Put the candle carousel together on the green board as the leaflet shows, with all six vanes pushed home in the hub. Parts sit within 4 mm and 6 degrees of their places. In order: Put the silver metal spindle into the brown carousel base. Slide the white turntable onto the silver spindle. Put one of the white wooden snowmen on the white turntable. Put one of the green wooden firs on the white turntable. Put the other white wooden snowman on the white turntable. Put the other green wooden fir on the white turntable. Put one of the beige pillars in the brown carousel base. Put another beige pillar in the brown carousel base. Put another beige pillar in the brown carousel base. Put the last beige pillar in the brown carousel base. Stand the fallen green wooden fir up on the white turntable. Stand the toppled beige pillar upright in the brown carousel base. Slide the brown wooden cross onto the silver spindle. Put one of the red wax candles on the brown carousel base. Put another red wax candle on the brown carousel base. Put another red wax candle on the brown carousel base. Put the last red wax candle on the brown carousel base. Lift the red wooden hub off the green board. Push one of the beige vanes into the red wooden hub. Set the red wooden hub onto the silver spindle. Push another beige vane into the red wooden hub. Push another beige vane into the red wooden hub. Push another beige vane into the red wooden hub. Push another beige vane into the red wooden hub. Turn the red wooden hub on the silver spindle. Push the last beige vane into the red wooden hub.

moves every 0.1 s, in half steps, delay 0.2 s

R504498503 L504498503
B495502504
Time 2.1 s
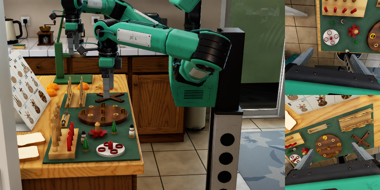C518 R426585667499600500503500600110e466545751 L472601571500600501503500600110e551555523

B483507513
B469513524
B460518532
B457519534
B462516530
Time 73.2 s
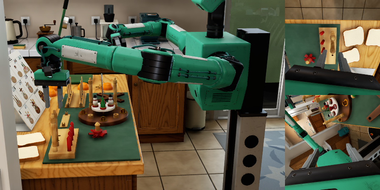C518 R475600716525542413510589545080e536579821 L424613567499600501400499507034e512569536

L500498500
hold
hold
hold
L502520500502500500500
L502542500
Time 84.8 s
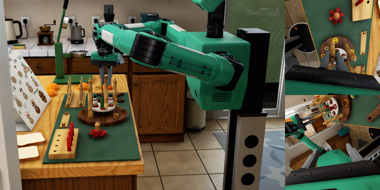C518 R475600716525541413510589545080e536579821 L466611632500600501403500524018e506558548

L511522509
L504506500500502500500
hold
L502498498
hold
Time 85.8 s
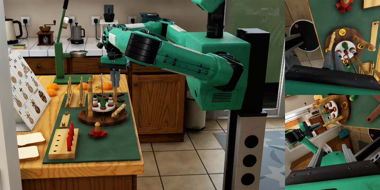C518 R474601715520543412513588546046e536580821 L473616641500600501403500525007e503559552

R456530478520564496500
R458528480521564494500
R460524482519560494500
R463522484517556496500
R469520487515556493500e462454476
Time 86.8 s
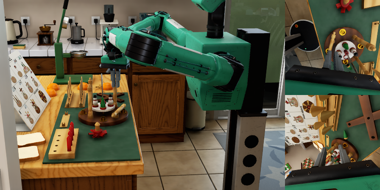C518 R453615707448570452567569527036e526567815 L473616641500600501403500525007e503559552

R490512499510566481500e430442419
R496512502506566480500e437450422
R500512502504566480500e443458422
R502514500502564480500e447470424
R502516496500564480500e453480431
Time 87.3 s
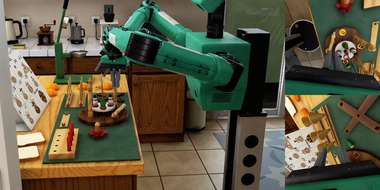C518 R448620707443582494582555486036e508551795 L473616641500600501403500525007e503559552

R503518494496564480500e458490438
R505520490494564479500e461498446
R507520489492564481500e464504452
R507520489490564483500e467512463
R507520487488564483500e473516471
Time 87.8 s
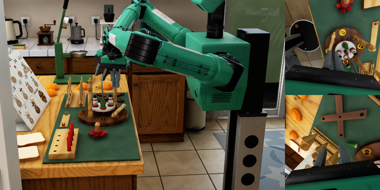C518 R448625706467592521567539437036e496546778 L473616641500600501403500525007e503559552

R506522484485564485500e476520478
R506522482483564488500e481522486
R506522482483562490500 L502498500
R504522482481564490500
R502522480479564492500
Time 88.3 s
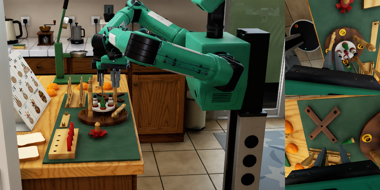C518 R450631702495598521522521405036e490550771 L473616641500600501403500525007e503559552

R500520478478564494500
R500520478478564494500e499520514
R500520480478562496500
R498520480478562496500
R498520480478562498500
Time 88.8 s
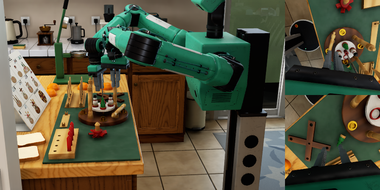C518 R449638696510600499463503407036e489556774 L473616641500600501403500525007e503559552

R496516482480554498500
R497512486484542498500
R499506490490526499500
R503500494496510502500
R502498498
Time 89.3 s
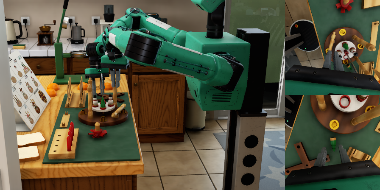C518 R448643691506597476422489439036e490561781 L473616641500600501403500525007e503559552

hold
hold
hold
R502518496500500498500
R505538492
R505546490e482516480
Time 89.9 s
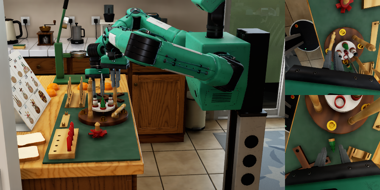C518 R448643691504596474419488443036e491561781 L473616641500600501403500525007e503559552

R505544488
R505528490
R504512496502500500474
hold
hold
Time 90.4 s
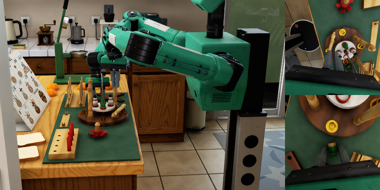C518 R448654689505596474419489443036e487565778 L473616641500600501403500525007e503559552

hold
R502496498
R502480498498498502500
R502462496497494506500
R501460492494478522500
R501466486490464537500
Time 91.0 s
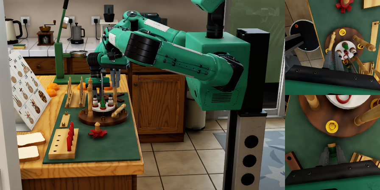C518 R448653688505596474419489442021e488564778 L473616641500600501403500525007e503559552

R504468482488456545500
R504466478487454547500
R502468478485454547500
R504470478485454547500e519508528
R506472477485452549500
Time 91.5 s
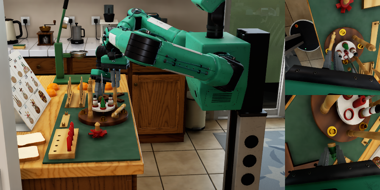C518 R449643685484592464450461423021e493562785 L473616641500600501403500525007e503559552

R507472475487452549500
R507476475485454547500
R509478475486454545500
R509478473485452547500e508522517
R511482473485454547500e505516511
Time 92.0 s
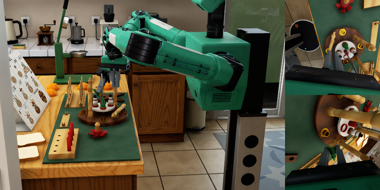C518 R450636678467574441510441420021e498566793 L473616641500600501403500525007e503559552

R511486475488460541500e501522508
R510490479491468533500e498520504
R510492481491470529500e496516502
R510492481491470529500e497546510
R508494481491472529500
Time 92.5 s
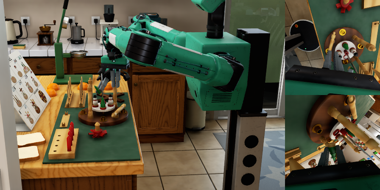C518 R452632672470553421561447441021e500572797 L473616641500600501403500525007e503559552

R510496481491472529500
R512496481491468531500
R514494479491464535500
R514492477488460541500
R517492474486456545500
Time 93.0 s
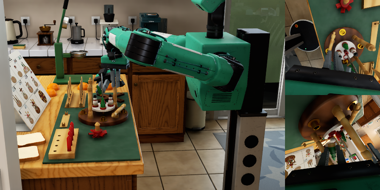C518 R453631667481539410587464466021e500594800 L473616641500600501403500525007e503559552

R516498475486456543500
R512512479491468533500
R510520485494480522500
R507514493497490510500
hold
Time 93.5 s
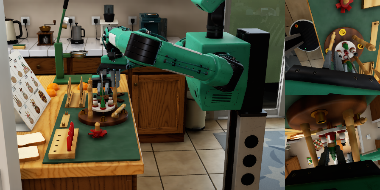C518 R457631661504526404600497503021e501620795 L473616641500600501403500525007e503559552

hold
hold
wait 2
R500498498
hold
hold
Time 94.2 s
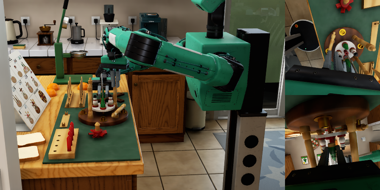C518 R457633660507525403600501508021e501623794 L473616641500600501403500525007e503559552

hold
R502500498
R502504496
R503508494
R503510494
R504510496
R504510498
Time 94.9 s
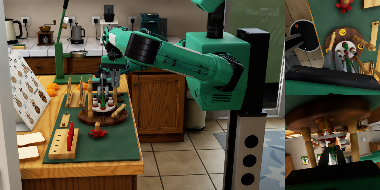C518 R457634660507525403600501508021e500624793 L473616641500600501403500525007e503559552

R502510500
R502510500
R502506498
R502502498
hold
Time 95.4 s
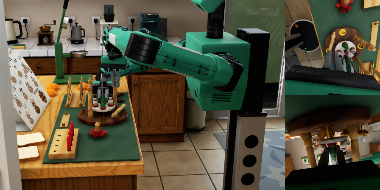C518 R457637659507525403600501508021e501625793 L473616641500600501403500525007e503559552

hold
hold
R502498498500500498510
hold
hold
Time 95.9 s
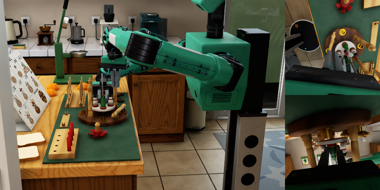C518 R457638659507525403600501508021e501626793 L473616641500600501403500525007e503559552

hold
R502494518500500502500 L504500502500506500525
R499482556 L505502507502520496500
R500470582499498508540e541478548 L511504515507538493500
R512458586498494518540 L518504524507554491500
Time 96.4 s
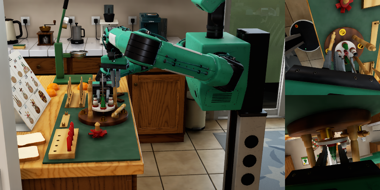C518 R457637661507525403600500508031e502626794 L473616641500600501404500527015e503559553

R524442583495488532537 L524504526507564489500
R536428584492482545500 L525504529508568485500
R542420588491480553500 L527504529508568485500
R545416591491480555500 L527502529508568485500
R548416589490478557500 L525500529506568484500e474520542
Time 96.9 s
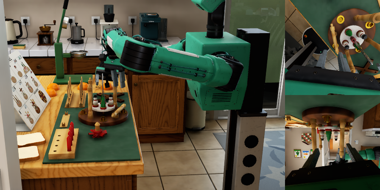C518 R461624684509523403596524515080e516619808 L477618647512599504429506571032e498566556

R548416589490478557500 L526502527501568486500
R542424581491480551500 L526502527499568486500
R534438564492484539500 L526502527498568484500
R522458540495490526500 L522502524496568483500e481484567
R511480515 L518504520493568485500e493448570
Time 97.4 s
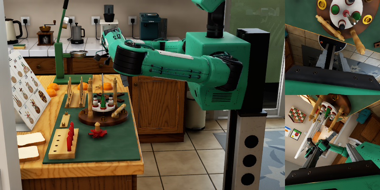C518 R472603709515522404567569526080e535609820 L484619655526596495487509599032e491571568

R504494502500498504500e496496500 L514506517491570489500e497444574
L511512513489568491500e501446576
L507518511487568493500e508436581
L501520508486568495500e512444580
L497522506486570495500e514452578
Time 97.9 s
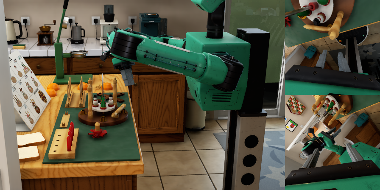C518 R475598714517522404557577528080e538605822 L488621661527591469552513585032e488561587

L495526506484568494500e511470569
L493528505484568496500e513472572
R502498496 L491530507484568498500e512482563
L491528507484568498500e505496551
L491530507484566498500e500508540
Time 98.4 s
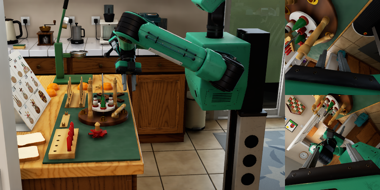C518 R475598714517521404557577528080e538605822 L487628664503584446592518534032e492548607

L489528505486558501500e501508532
L491524505490548501500e502506524
L496514504494532501500
L502506500498514500500
L502500498
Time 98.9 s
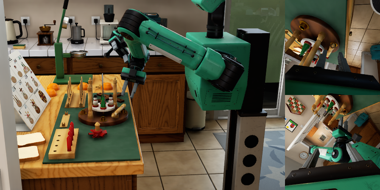C518 R475598714517521404557577528080e538605822 L483636666471576442595518476032e493549618

hold
hold
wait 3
L504498496
hold
hold
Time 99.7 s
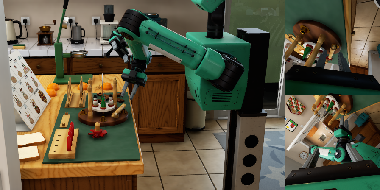C518 R475598714517521404557577528080e538605822 L483637666467575443594517470032e493549618

hold
L497514486
L491530471498500502500
L487538465
L487536469500500500500
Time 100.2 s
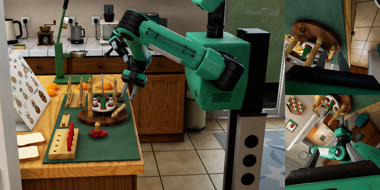C518 R475598714517521404557577528080e538605822 L483639664467575443594517470032e493549617

L492522479
L499508490500500500476
L502500496
L502500498
hold
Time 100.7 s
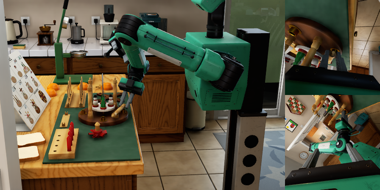C518 R475598714517521404557577528080e538605822 L480646659467575442594517470018e491553614

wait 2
L502496498
L502480498502500500500
L504460500506500499500
L511446513527500493500
L516440526548498485500e507480406
L517438530558498482500
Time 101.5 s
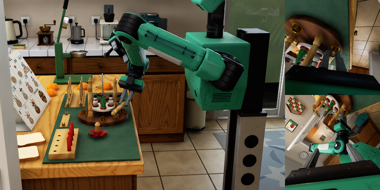C518 R475598714517521404557577528080e538605822 L480642659468576444594518470017e491551612

L517436530562498480500
L512438519564500478500
L502442502564500478500
L492450479564498480500e527562350
L482456458564498480500e541578343
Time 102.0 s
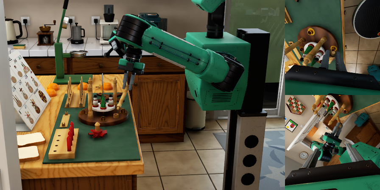C518 R475598714517521404557577528080e538605822 L484625666482598490597515479017e494551581

L474462437564500480500e558598341
L469468425562500480500
L468470420560500480500
L469476425558500482500
L481498446542498486500
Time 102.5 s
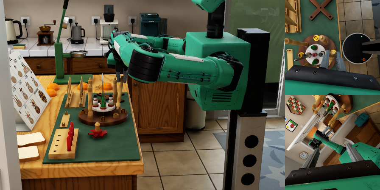C518 R475598714517522404557577528080e538605822 L478614654501588548599507486017e507573540

L491518471525498492500
L499516490510500497500
hold
hold
hold
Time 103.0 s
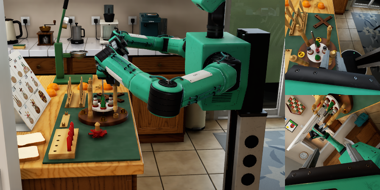C518 R475598714517522404557577528080e538605822 L473613641508566574599501488018e520592525

hold
L502504500500500498500
L504508500
L504510500
L504510498
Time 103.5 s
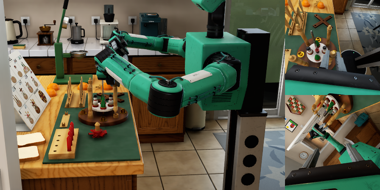C518 R475598714517522404557577528080e538605822 L473614642509567574599500488018e520592525

L504510498e498498500
L504510498
L504508498
L502510498
L502510498
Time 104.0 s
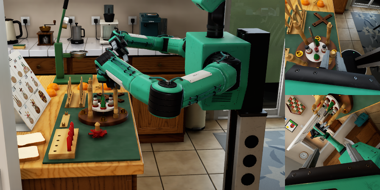C518 R475598714517521404557577528080e538605822 L473617642509567574599500488018e520592525

hold
hold
L504500500498500500513
hold
hold
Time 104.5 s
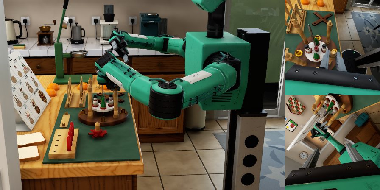C518 R475598714517522404557577528080e538605822 L473619642509566574599500488021e520593525

hold
R502500498500500500494 L501496494
R498514500511508495500 L497472470502500500500
R490530499525516490500 L496446439502500500540
R484548498539526488500 L506444422498490496540
R480564500552532483500 L516458417495476489540
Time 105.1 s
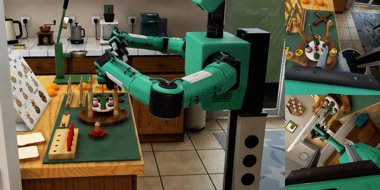C518 R474600714516524404559575529074e539604822 L472617639509567574599499488031e521593524

R480570504556536479500 L527470406492460483522e587472452
R477572506558538480500 L537474393490450479500e610474446
R477572508560538482500 L541476386488444477500e615486453
R479570508558538482500 L541478387488446477500e610488465
R479570512558540480500 L535482407490454481500e589496477
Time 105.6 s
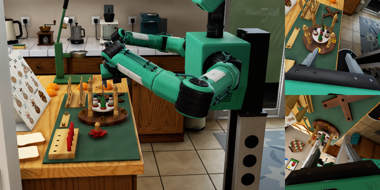C518 R468617715497564424580548537074e535602821 L478606615496570571598488517080e543587511

R481568514560540480500 L527486432491466485500
R481566514560538480500 L513494465495482491500
R483564514556538481500
R489552511548532485500 L500498500
R495538510537522488500
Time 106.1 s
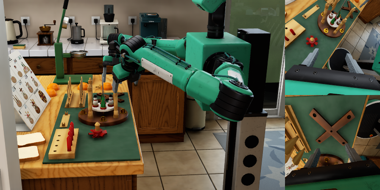C518 R462636718492596472597514521074e514606810 L485602593483577562582477552080e565586505

R499518506521512494500
hold
hold
hold
R502500500
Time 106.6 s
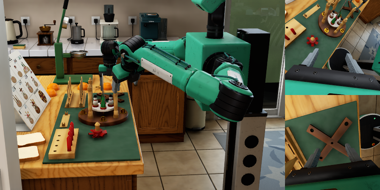C518 R460645720498600500600502504074e503607801 L485602593483577561582477552080e565586505

hold
R502500502
R502500502 L502498504
R502500502
hold
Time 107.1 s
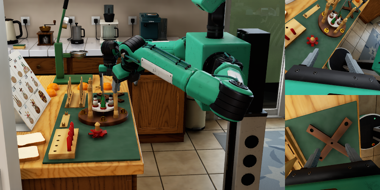C518 R460645720498600500600502505074e503607801 L485602593483577561582477552080e565586505

hold
R502516504500498498500
R499534506
R499538506
R502534502
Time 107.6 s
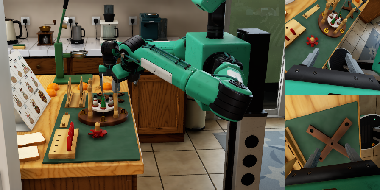C518 R460647720499600500600501505074e503608801 L485602594483577561582477552080e564586505

R504526500
R502516500500500500471
hold
R502502500
Re498494500
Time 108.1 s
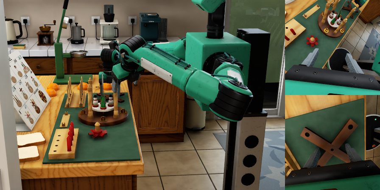C518 R459655721499600500600501506066e505611802 L485602594483577561582477552080e564586505

R502496500
R502478500
R501454492500508502500
R497428466500530500500
R494410439500552500500e443470450
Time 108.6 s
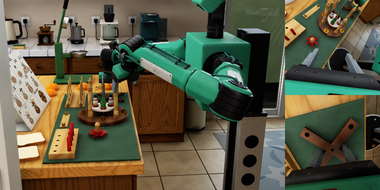C518 R459654721500600500600500506056e504610802 L485602594483577561582477552080e564586505

R492400423500566500500e435434443
R492398421500568500500e438406438
R492396421500570500500e446398434 Le498500500
R494400419498570500500e455400429
R493408411498570500500e459404422
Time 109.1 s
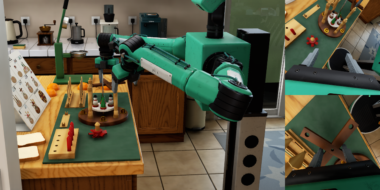C518 R457630705499600500591501459055e491595790 L485602594483577561582476552080e564586505

R493420405500570500500e461422410
R494430393500570500500
R497444387498568500500
R502450382498562502500
R509458386500550502500
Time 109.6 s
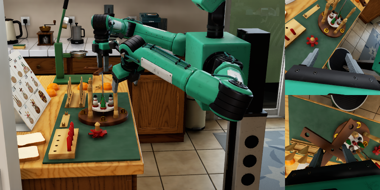C518 R455607679500600500546500411055e479572767 L485602594483577561582477552080e565586505

R516478415500528500500
R519498448498510500500
R512506479
L501498506
hold
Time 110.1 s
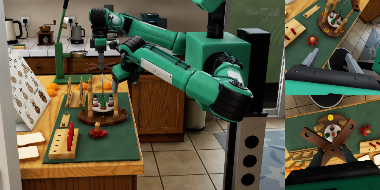C518 R458599653500600500511500401055e475564743 L485602593483577561582476552080e564586505

hold
hold
hold
hold
R504496504
